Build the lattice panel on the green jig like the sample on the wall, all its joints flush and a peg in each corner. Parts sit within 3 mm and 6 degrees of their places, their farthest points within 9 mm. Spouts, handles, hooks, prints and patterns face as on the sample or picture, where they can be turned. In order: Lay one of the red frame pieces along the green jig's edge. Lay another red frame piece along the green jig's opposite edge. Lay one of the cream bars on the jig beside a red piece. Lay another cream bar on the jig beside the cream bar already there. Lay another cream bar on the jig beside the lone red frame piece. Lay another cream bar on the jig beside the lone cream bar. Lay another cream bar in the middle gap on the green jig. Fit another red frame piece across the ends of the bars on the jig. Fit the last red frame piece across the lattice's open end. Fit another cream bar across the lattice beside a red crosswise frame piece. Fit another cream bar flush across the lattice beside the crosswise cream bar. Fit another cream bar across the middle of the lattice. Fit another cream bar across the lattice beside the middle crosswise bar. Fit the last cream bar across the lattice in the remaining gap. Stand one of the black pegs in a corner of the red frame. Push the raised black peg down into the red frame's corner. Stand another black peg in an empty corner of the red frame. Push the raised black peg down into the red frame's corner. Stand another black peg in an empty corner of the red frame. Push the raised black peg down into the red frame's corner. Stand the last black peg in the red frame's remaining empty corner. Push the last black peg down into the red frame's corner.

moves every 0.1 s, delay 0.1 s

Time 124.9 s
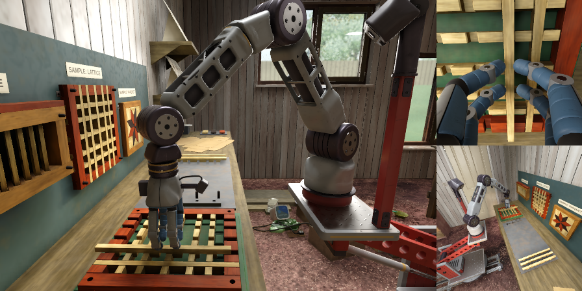C513 R473580372503600500498501400008t519489647i518513647m482518646r482488647e536462413

R530496499t500506500i500494500r500506500
R539499498500500502500t500504500i500494500r500505500
R537501499t500508496i500488494m500487496r500512494
R525505499t500512494i500483491m500481494r500516492
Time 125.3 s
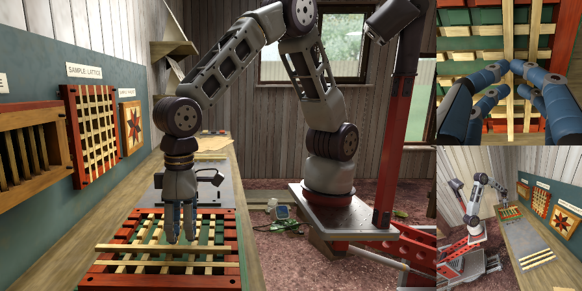C513 R483577372501600501498501400000t519494647i518508648m482519647r482494647e544456415

R509510500t500505498i500494497m500494499r500503499
R501509500t500503498
R499505500i500495498
R500505500
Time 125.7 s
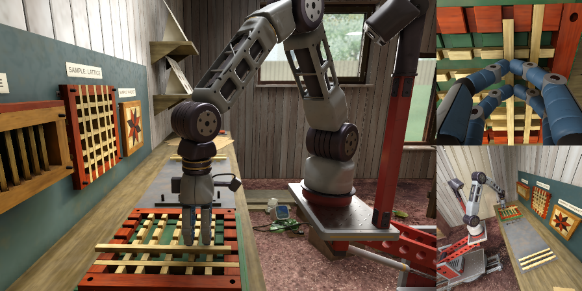C513 R489580372501600501498501400000t519495647i518507647m482512646r482499645e547455414

R500507500r500502499
R500508500
R500508500
R500508500i500495498
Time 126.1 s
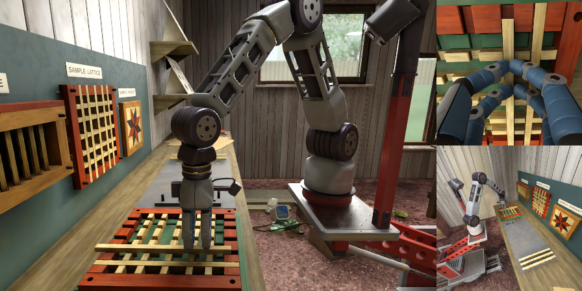C513 R489582372501600501498501400000t519494646i518507647m482512646r482499645e545456413

R500510500t500506497i500492496m500494497r500505497
R500513500m500494498
R500516500t500507498
R500516501i500491498m500494498r500506498
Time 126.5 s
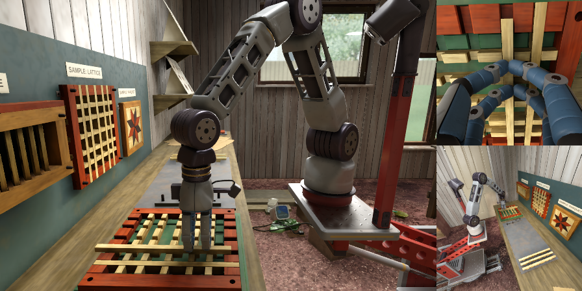C513 R489583371501600500497500400000t519494646i518506645m482512645r482499644e545456413

Rt500509497i500489497m500492497r500507497
R500517500t500510496i500487496m500491496r500508496
Rt500511496i500486496m500490496r500509496
Rt500512495i500485494m500489495r500510495
Rt500513495i500484494m500487495r500511495
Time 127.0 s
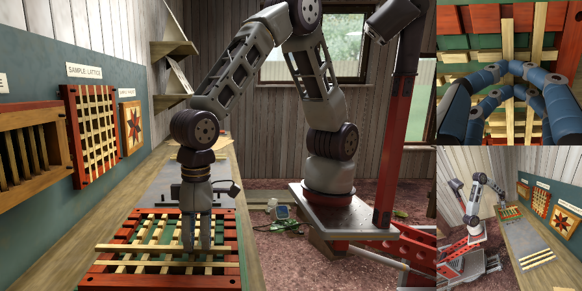C513 R489583371502600500497500400000t519494646i518505645m482511645r482500644e544457413

R500515500
R500507500t500508497i500490497m500491497r500506497
R500499500t500499499i500501500m500498499r500494500
R501494500t500492500i500509501m500503501r500487502
R501490500i500509501r500487502
R500489500r500491502
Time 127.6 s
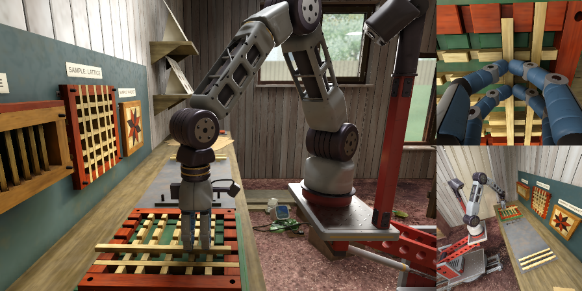C513 R489582371502600501498501400000t519491646i518507645m482511645r482495645e545456413

R499490500m500502501
hold
hold
R500500500
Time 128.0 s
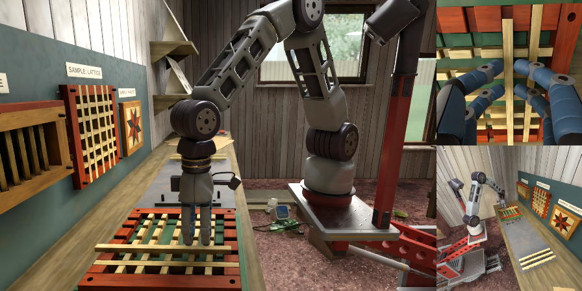C513 R489578371501600500498501400012t519486646i518514646m482514647r482486646e547455415

hold
Rt500501500i500499500m500498500r500501500
Rt500504500i500496500m500495500r500505500
Rm500495500
Rt500504500i500496500m500495500r500505500
Rt500504500i500496500m500495500r500505500
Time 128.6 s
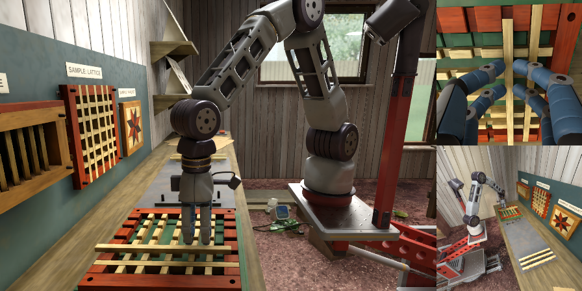C513 R489578371501600501498501400006t519489646i518511646m482511647r482489647e547454415

Rt500504500i500496500m500495500r500505500
R498500501t500504500i500496500m500496500r500504500
R485500501t500501500i500498500m500498499r500501499
R470500501t500507497i500489495m500487494r500513494
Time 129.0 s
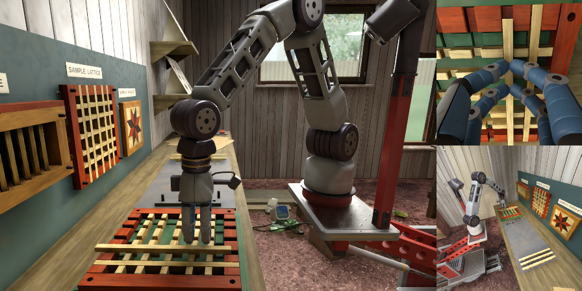C513 R489578372501600501498501400000t519493646i518508647m482507647r482493647e547455415

R462501500t500518490i500474485m500472483r500527484
R463501500t500521488i500471482m500469480r500531481
R476505500t500513493i500481490m500479488r500521489
R490508501t500505497i500491496m500489495r500510495
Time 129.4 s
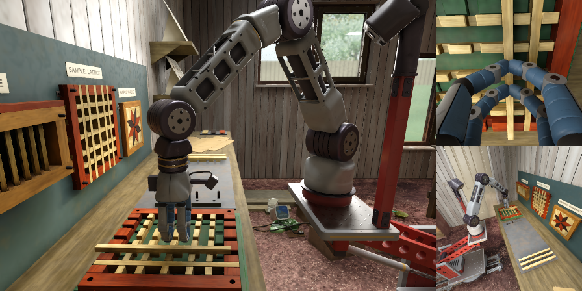C513 R476579372501600500498500400000t519495646i518505646m482505646r482495646e539460414

R499507500t500500499i500498499m500496498r500503498
R501505500m500496498r500503498
R501505500i500498499m500496498
R500507500m500496498r500504498
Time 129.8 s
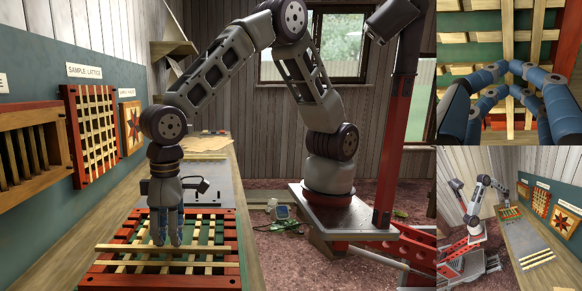C513 R473581372501600500498500400000t519493646i518506646m482506647r482493646e537462413

R500508500
R500508500
R500510500m500497498
R500513500i500498499
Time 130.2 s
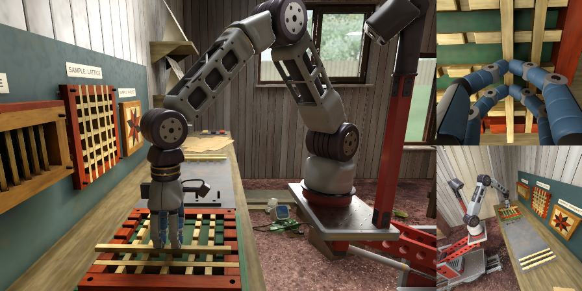C513 R473583372501600500498500400000t519493646i518506646m482505646r482493646e536462412

R500515500t500507497i500491496m500490496r500511496
R500518501t500518490i500476486m500475485r500527485
R500519501t499528482i500464474m500462473r500539473
R501519500t499529482i500464474m500462472r500539472
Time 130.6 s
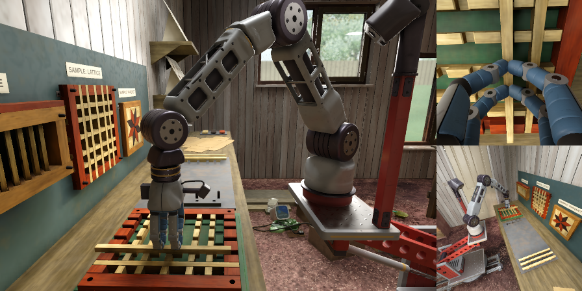C513 R473583372500600500497500400000t519493646i518505644m482505645r482494644e536462412

R501519500
Rr500538473
Rt499495502i500503503m500502503r500497503
Ri500501503m500501503r500499503
R501517500t499494502i500508503m500507503r500493503
R501509501t499492502i500511503m500510503r500491503
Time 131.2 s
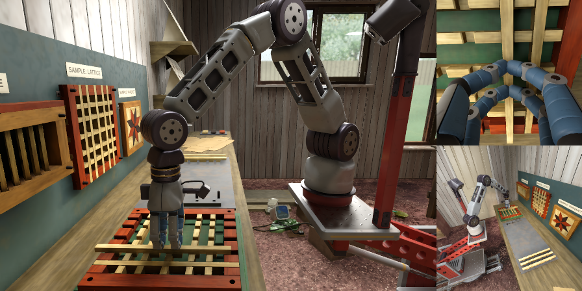C513 R473583372500600500498500400000t519492645i518503644m482505644r482494644e536463412

R501499501t499492502i500513503r500490503
R501494501t500492502i500513504m500510503r500488504
R501491500t500499500i500510502m500508502
R500490500i500502500m500502500r500499500
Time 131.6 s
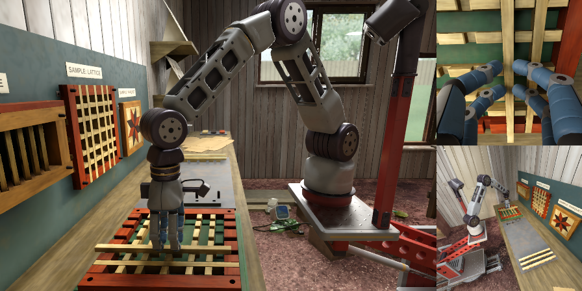C513 R473582372501600501498501400014t518484647i518514647m482513647r482486647e537462413

R500490500i500498499r500502499
R500494500t500501500
R500497500i500498500m500499500
Rr500501500
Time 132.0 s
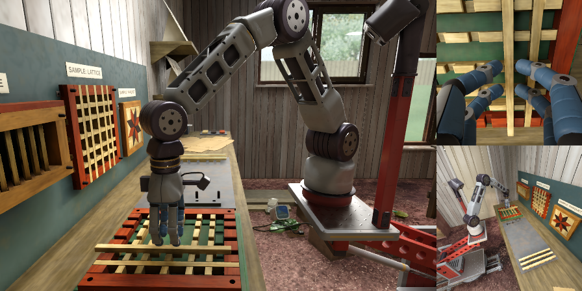C513 R474579372501600500498501400015t518485647i518516646m482515647r482484647e538461414

hold
Rt500502500i500498500m500498500r500502500
R500498500t500506500i500495500m500495500r500505500
R498496500i500495500m500495500r500505500
R488496500t500506500i500495500m500495500r500505500
R477498500t500506500i500495500m500495500r500506500
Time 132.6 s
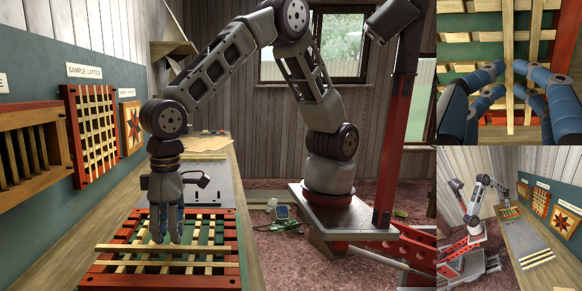C513 R473578372501600500498500400005t518490647i518511647m482511647r482489647e538460414

R471500501i500495500m500495500r500506500
R472501501t500504498i500495498m500495498r500505498
R482506501t500514493i500480490m500481490r500519490
R493510500t500509496i500488495m500488495r500511495
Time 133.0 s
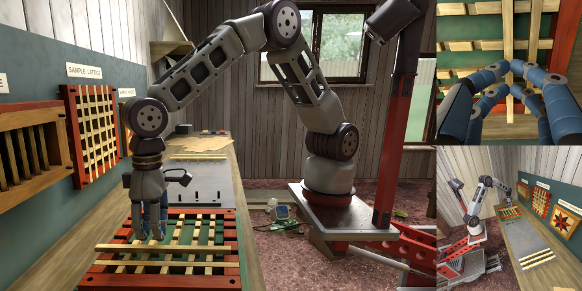C513 R463577372501600500497500400000t518495647i518508647m482507647r482494647e532465413

R500509500t500504499i500494498m500494498r500505498
R500506500m500495498
R500505500t500503498i500494498m500495498r500505498
R500507500r500505498
